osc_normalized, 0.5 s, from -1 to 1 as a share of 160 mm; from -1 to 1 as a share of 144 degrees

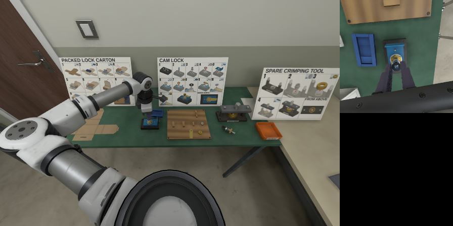R 684 111 91, -1 0 -100, -99 -15 1, 18. Base. Head 0 50. Camera 247 0 635, 64 0 -77, 0 -100 0

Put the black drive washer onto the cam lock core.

[-0.001, 0.015, -0.051, -0.001, -0.001, 0.001, 1.00, 0.000, 0.000, 0.000, 0.000, 0.000]
